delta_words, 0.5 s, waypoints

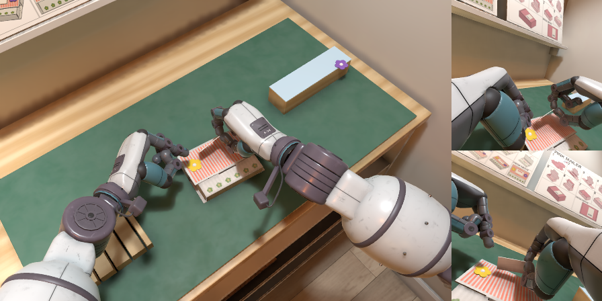R -25 697 487, -45 79 41, -42 -59 69, 0, tips 23 49 133, 28 65 136, 9 55 79. L -108 687 431, 67 62 41, 30 27 -91, 0, tips 30 -54 100, 26 -59 153, 9 -54 93. Base. Camera 1579, -2 84 54, 100 2 0

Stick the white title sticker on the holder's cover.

R right 9 down 14 near 10 tipaway 0t503514492i502489493m500500500 L right 0 tipaway 0t500499500i500499500m500500500 B500500500
